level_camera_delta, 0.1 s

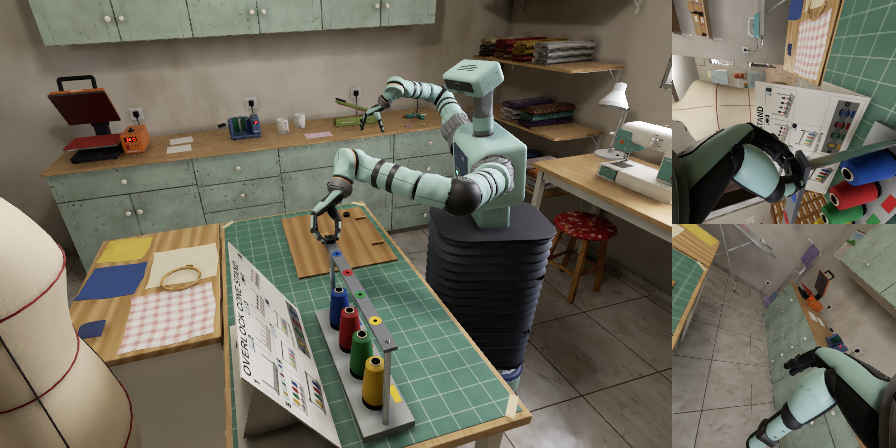R 141 466 1711, 0 100 0, -89 0 45, 81, tips 13 -10 103, 18 89 104, 3 90 105. L -36 491 825, 21 76 -61, 94 0 33, 20, tips 15 -23 104, 19 -56 105, 6 -55 105. Base. Camera 1607, -2 48 88, 100 4 0

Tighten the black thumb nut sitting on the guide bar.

R500500500 L500501501500516500484t499477491i499516495m499511495 B500500500
